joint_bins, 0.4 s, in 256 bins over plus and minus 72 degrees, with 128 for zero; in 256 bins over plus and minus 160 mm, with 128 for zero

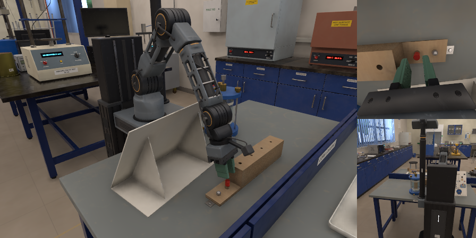R joints 7 36 109 8 21 -19, 536 -47 894, 24 2 -97, 9 -100 0, 27. Torso joints 539. Base. Camera 875 -553 1334, -68 62 -39, 68 74 -3

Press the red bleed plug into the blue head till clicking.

128 135 125 129 124 127 72 128 128 128 128
